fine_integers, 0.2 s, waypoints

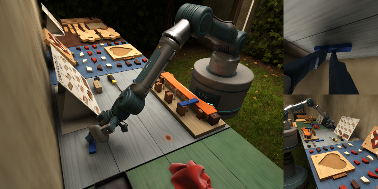R 817 -209 31, 47 -48 -74, 82 54 17, 12. Base. Camera 1054 260 597, -62 -53 -58, -66 75 3
81673,-20944,3086,12156,20900,-2502,1198,0,0,0

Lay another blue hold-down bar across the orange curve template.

81114,-20567,2927,12030,20842,-2632,1198,78,65,0
